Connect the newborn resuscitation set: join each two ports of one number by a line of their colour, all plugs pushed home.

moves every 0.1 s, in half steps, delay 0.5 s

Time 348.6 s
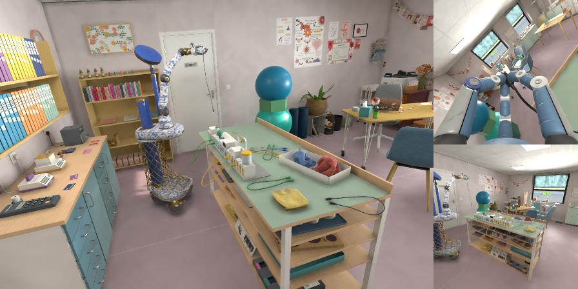C521 R468486877598501482494596472008t500491644i513505646m488505646e361544855

B499440518
B498439518
B498439518
B498439518
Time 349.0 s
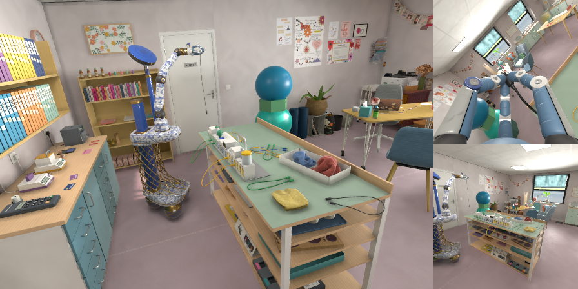C521 R462486860599501487495596472008t500491644i513505646m488505646e355544833

B498439519
B498438519
B498438518
B498438518
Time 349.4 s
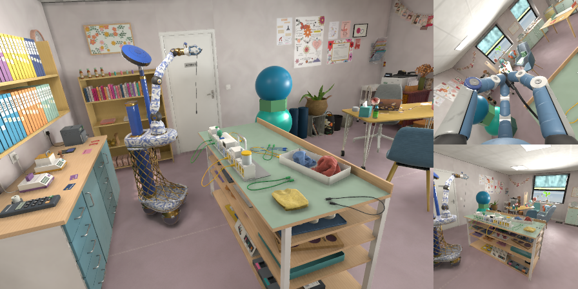C521 R456486841600501493497596471008t500491644i513505646m488505646e351544809

B498439519
B498439519
B498439518
B499440518
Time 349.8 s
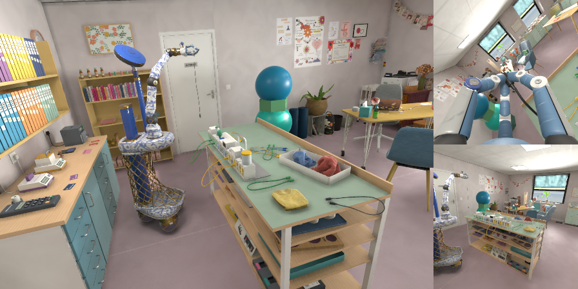C521 R451486822600501499499596471008t500491644i513505646m488505646e348544783

B499441518
B498442517
B498443517
B498444517
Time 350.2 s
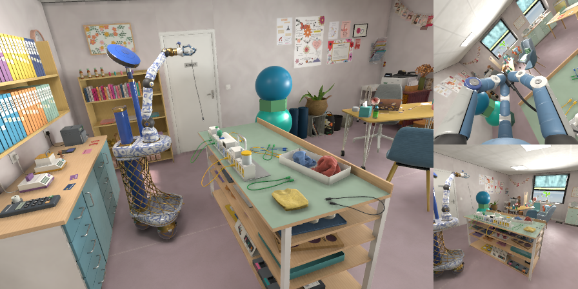C521 R447486802600501504500596471008t500491644i513505646m488505646e346544758

B498445516
B498447516
B499449516
B499450515
